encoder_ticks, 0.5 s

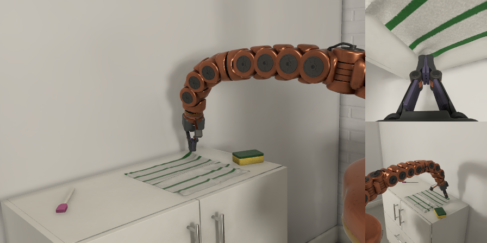R joints -63 27 4 4 -16 22 43, 548 626 48, 36 10 -93, -27 96 0, 0. Torso joints 592. Camera -960 518 449, 98 9 -20, 8 -100 -5
1331,2352,2097,2095,1862,2301,2537,0,592

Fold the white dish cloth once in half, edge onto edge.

1356,2386,2090,2057,1880,2314,2510,0,592
